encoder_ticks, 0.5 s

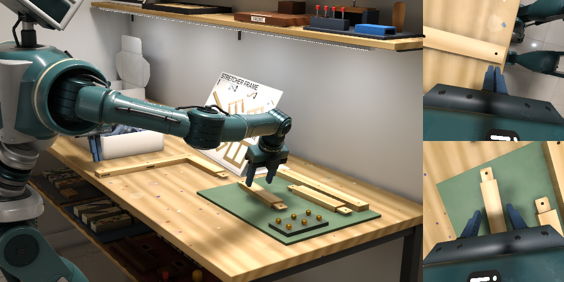R joints 75 48 -83 67 -75 72 -67, 566 -290 856, 7 40 -91, 99 -17 0, 56. L joints 18 57 -34 138 -111 91 -32, 283 177 850, -1 -30 -95, -100 4 0, 2. Torso joints 369. Base. Camera -502 -1545 1445, 56 78 -28, 81 -58 1
2901,2599,1105,2808,1192,2865,1283,56,2252,2692,1664,3623,785,3078,1684,2,369,0,0,2048

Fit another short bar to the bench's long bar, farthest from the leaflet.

2871,2580,1100,2779,1187,2839,1263,56,2252,2692,1664,3622,785,3078,1684,6,369,0,0,2048
